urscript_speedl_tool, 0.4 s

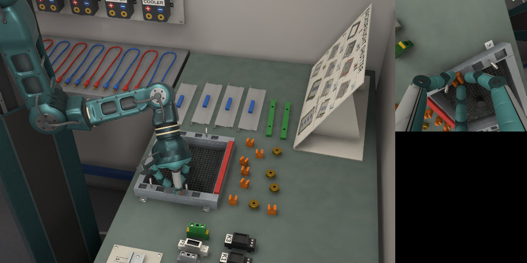R -96 964 903, 0 100 0, -27 0 96, 21, tips 0 -20 152, 14 8 151, -17 10 152. Base. Camera 1022, -2 66 75, 100 4 0

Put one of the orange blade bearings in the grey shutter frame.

speedl(in_tool([-0.009, -0.005, -0.021, 0.00, 0.00, -0.02]), a=5)
rq_move(216)
set_thumb([0.000, 0.000, 0.000])
set_index([0.000, 0.000, 0.000])
set_middle([0.000, 0.000, 0.000])
set_base([0.000, 0.000, 0.000])
